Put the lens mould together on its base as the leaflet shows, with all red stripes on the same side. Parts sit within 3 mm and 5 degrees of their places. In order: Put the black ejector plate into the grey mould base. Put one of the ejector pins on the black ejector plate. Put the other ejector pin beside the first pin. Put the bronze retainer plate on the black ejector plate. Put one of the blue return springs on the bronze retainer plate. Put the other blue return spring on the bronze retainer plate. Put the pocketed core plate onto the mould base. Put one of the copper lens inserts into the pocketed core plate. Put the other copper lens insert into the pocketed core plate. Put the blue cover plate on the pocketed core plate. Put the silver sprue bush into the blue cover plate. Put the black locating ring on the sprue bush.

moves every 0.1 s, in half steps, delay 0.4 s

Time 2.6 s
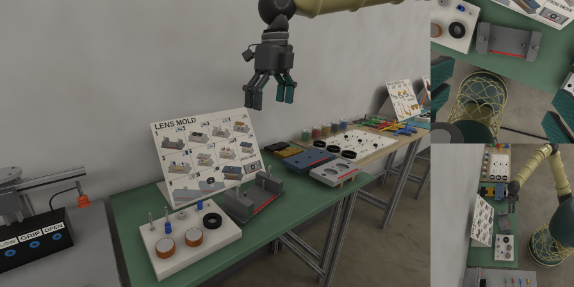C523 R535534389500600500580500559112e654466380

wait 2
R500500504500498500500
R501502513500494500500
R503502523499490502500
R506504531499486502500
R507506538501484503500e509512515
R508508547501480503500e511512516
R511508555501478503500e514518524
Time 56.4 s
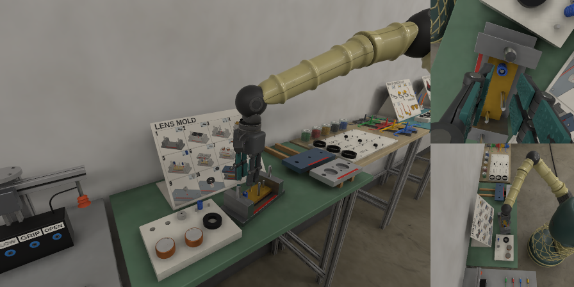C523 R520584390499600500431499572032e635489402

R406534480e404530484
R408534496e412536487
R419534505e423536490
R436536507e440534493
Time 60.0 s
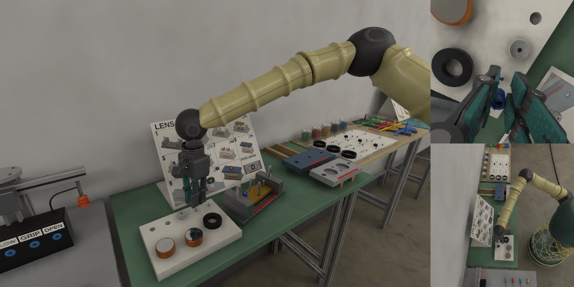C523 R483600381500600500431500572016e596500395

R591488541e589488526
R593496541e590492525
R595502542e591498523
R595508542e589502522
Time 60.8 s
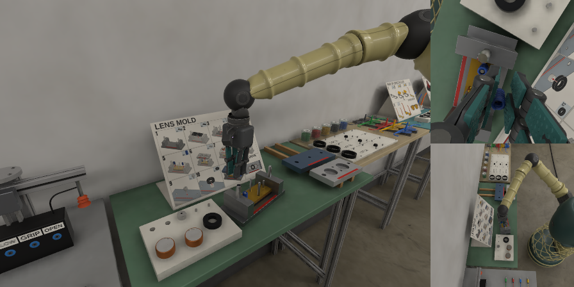C523 R520586397499600500431499572016e638492405

R521530512
R509522504
hold
hold
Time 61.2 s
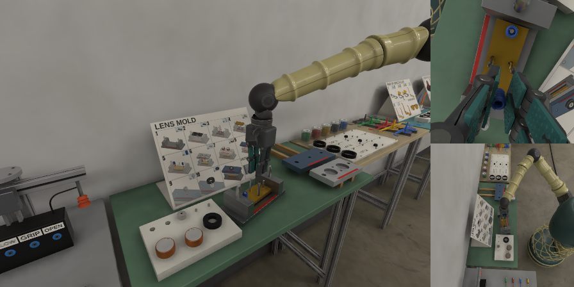C523 R535592405499600500431500572016e650495408

hold
R498502499
R498506499
R498508499
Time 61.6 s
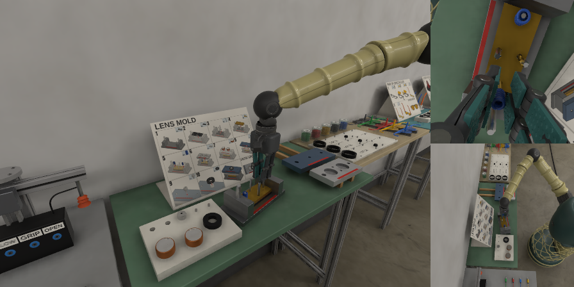C523 R537596406500600500431500572016e651495409

R500510500
R501510498
R501510498
R500510500
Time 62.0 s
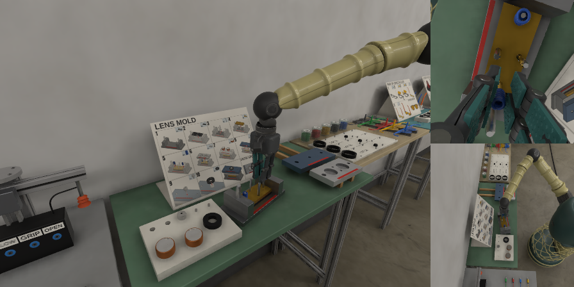C523 R537597406500600500431500572016e650496409

R500510500
R498510499
R498510499
R500510500
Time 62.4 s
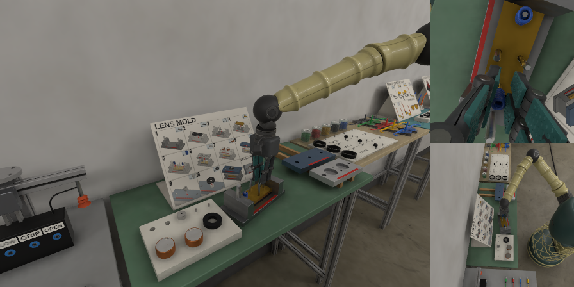C523 R537599406500600500431500572016e650496409

R500510500e499508506
R501510498e498508505
R499510497e497506503
R498510499
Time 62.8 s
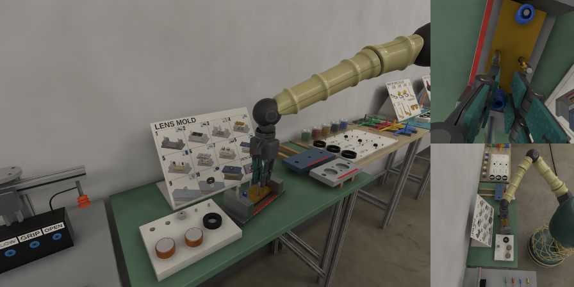C523 R537601406500600500431500572016e649497410

R500510500
R500508500
hold
hold
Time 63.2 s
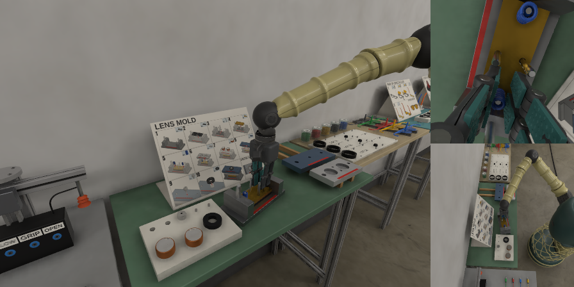C523 R537604406500600500431500572016e648498411

R500500500
hold
hold
hold
R498500499500500500513
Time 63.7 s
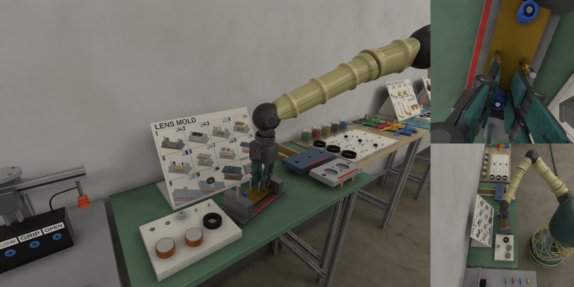C523 R537604406500600500431500572016e648499411

hold
hold
hold
R501494498
R501480498
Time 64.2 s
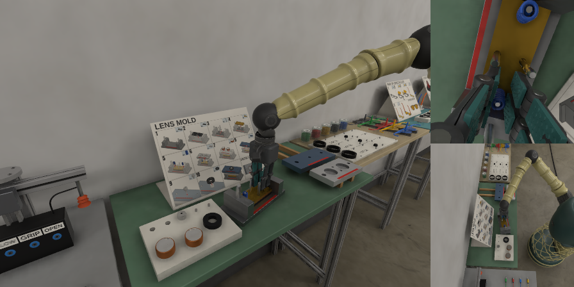C523 R537604406500600500431500572029e648499411

R503458499
R508428501500504500500e526476485
R519410506500506500540e541472481
R540408513500506500540e559474480
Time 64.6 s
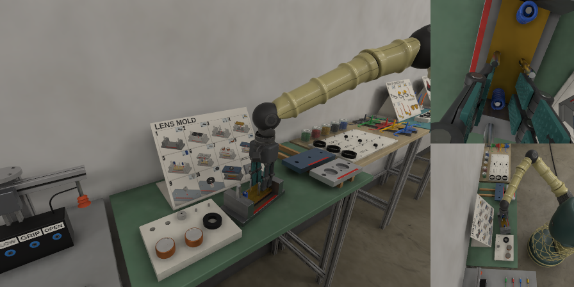C523 R537603405500600500431500572029e648498411

R561422521500506500540e576484486
R581448529501506498540e592496490
R596474536501506498537e599510494
R602498537499506497500e602520497
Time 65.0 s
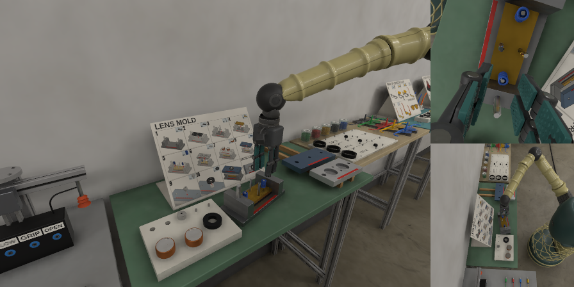C523 R542585407499600500433500575058e658492407

R602512537498506499500e601528499
R600524536501508498500e597536499
R600528536501508498500
R600532536499506497500
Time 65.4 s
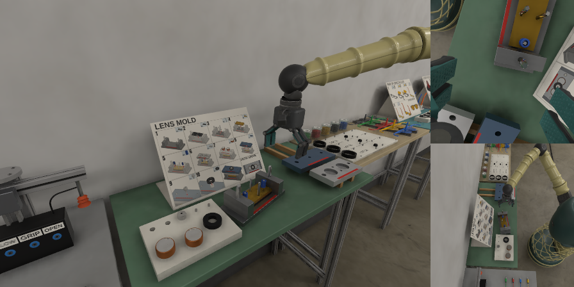C523 R562578414499600500437499578112e680494405

R598532535499506497500
R599536538501506498500e592558490
R596536534501506498500e590566490
R595538533501506498500e584568487
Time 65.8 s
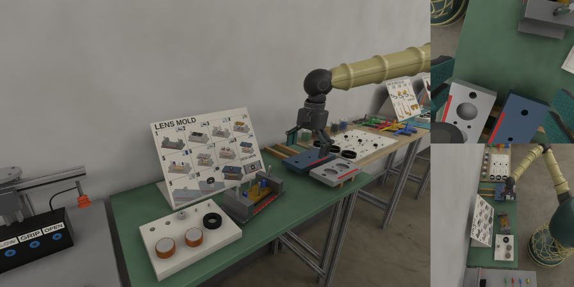C523 R584583422499600500441500581112e701503404

R585536531501506498500e575562485
R568534524e556554488
R551530518e541546492
R530524511501502498500
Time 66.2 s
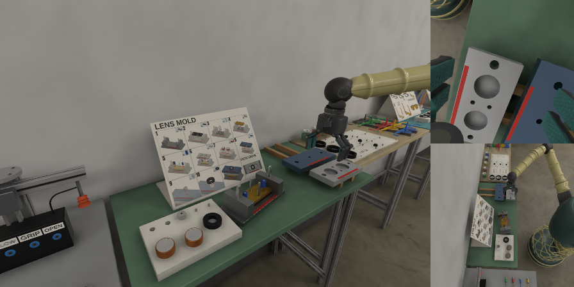C523 R603590429499600500444500583112e717513403

R515518505
hold
hold
R501512498
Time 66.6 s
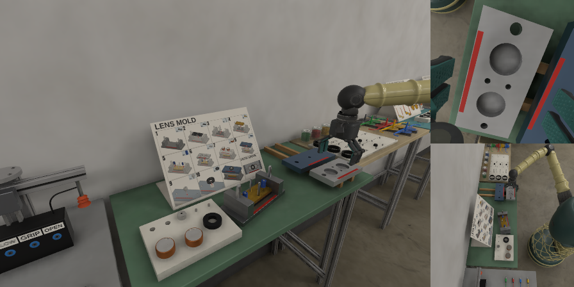C523 R617597435499600500447500585112e732528400

R501528498
R500540500
R500546500
R501544498
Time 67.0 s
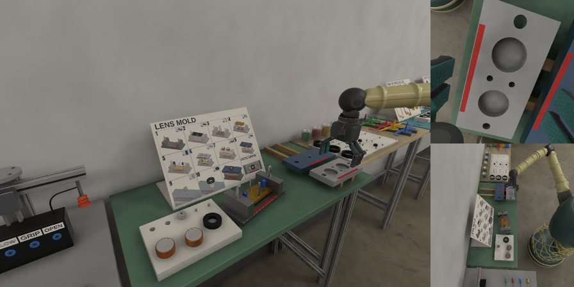C523 R618599435499600500447500585112e733528400

R499534497
R498524499
R500514500
R500506500500502500500
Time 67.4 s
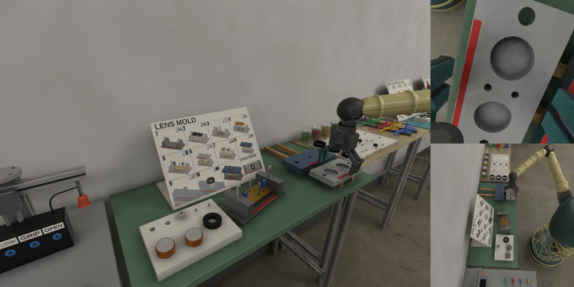C523 R618609435500600500447500585112e732530401

hold
hold
R498498499500500500476
hold
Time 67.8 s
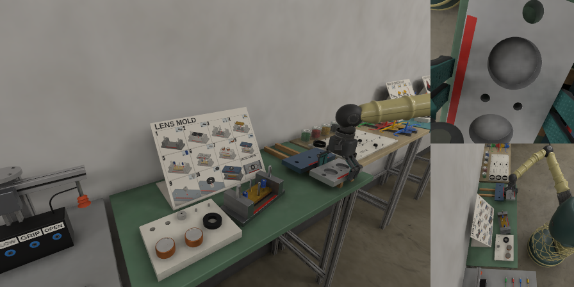C523 R618613435500600500447500585112e732531401

hold
hold
hold
hold
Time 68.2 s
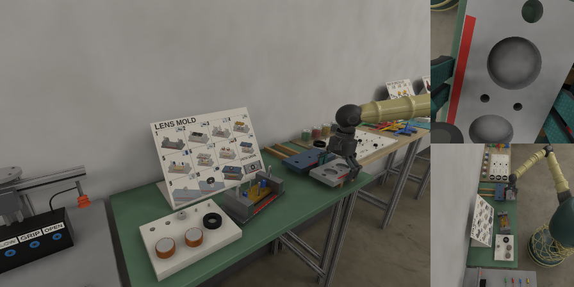C523 R618613435500600500447500585100e732531402

R498484499
R496464498e502494496
R480436491500496500500e490476498
R462414481501494498500e471452500
R434418471503494499500
R414436462502494501500
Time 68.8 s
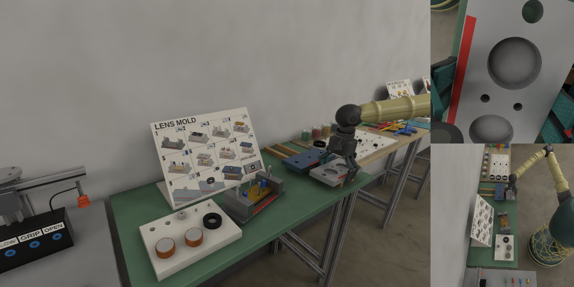C523 R618612435500600500447500585100e732531401

R404456460500492500500
R402466459500492500500e411440517
R402474459500494500500e409448518
R404480460499494502500
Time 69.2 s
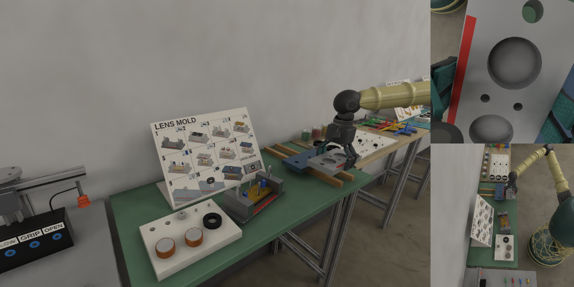C523 R608597431500600500444500583100e721517403

R400480460499492502500
R399480457500494500500e399460510
R399482457502494501500
R400486458501492503500
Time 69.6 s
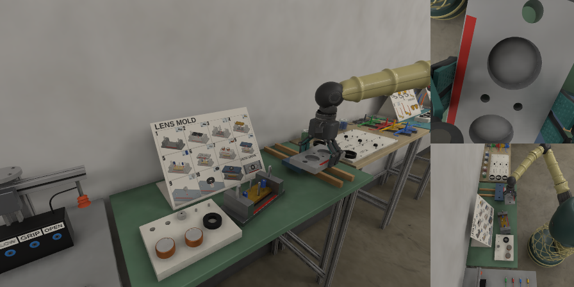C523 R589591423501600500441500581100e705507406

R400486460499494502500e401478502
R400486458500494500500e399484501
R403490461501494503500
R410492462501494503500
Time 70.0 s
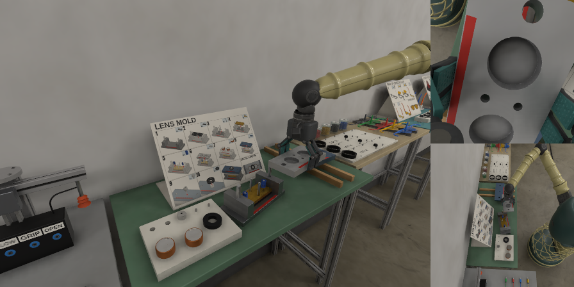C523 R564589413501600500436500577100e677496408

R422496468
R439498475500496500500e438500497
R461502485
R480506491
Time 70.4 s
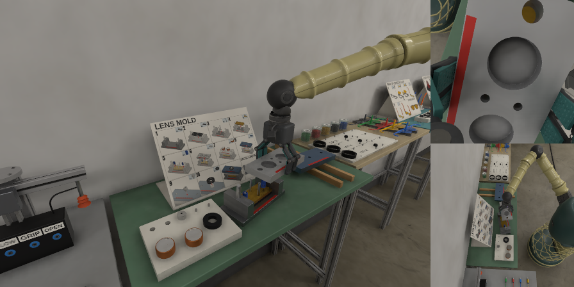C523 R543588404500600500432500574100e655492407

R491500496501500503500
hold
hold
hold
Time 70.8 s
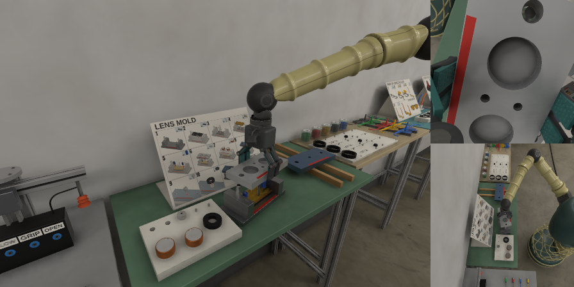C523 R531590399501600500431501572100e644493406

R500494500
R500496500
R500500500
R501502498
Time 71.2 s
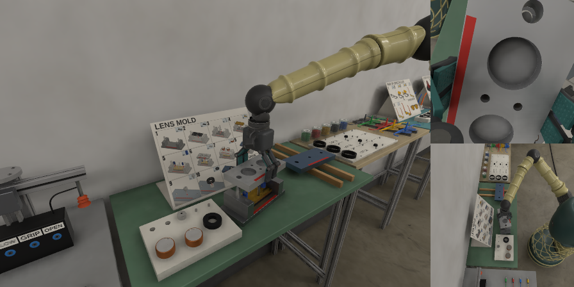C523 R530590399500600500431500572100e644493406

R501504498
R501504498
R501504498
R501504498
